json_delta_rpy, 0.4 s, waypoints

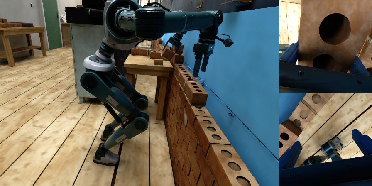R 403 -342 806, -1 0 -100, -54 -84 1, 110. L 359 381 769, -44 6 -90, 89 -8 -44, 85. Base. Camera 154 -1032 979, -1 92 -40, 100 4 7

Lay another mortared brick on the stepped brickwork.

{"right": {"position": {"x": -0.8, "y": -0.8, "z": 0.1}, "rotation": {"roll": 0.1, "pitch": -0.1, "yaw": 0.0}}, "left": {"position": {"x": 22.8, "y": -22.3, "z": 23.2}, "rotation": {"roll": -0.5, "pitch": -1.3, "yaw": 4.8}, "grip": 0.64}, "base": {"forward": -0.2, "left": 0.1, "turn_left": 0.0}}
